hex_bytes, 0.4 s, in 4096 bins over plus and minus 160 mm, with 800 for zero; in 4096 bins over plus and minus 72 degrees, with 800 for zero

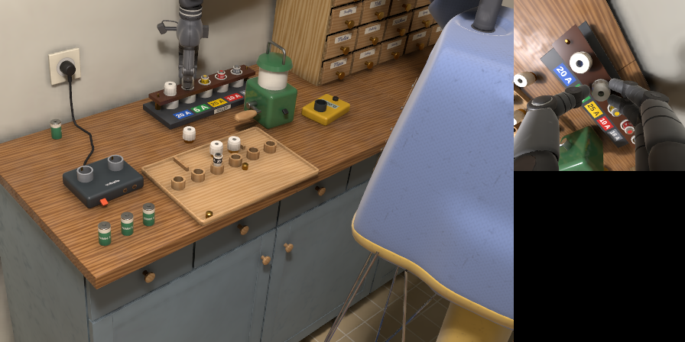R -111 862 1666, -1 100 0, -8 0 100, 30, tips 0 -27 176, 15 26 178, -15 26 178. Camera 1817, 5 57 82, 100 -9 0

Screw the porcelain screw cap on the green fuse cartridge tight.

7FB80A821805800671CD7800800800800800800800800800
